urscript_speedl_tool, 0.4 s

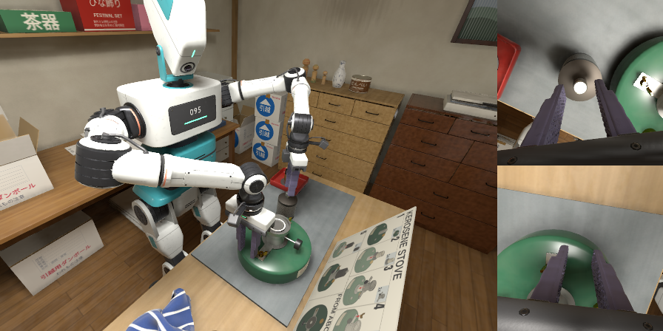R 24 582 448, 1 100 0, -82 1 58, 34. L 180 539 692, 0 100 0, 4 0 -100, 42. Base. Camera 682, 3 54 84, 100 -5 0

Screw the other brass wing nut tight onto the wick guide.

speedl(in_tool([-0.100, -0.019, 0.003, 0.00, 0.00, 0.00]), a=5) # right
rq_move(187) # right
speedl(in_tool([0.000, 0.001, 0.001, 0.00, 0.00, 0.00]), a=5) # left
rq_move(171) # left
set_base([0.000, 0.000, 0.000])
